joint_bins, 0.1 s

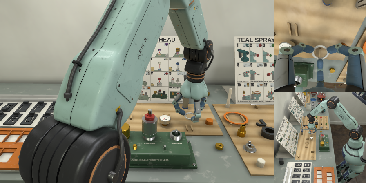R joints 31 35 96 5 43 79, 442 -277 37, 1 -1 -100, -40 -92 0, 41, tips 0 -28 133, 24 15 133, -25 14 133. Torso joints 280. Base. Camera -276 -92 501, 89 2 -45, 2 -100 0

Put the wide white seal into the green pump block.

129 117 143 129 124 130 46 128 128 128 128 128 128 128 128 128 128 128 128 128
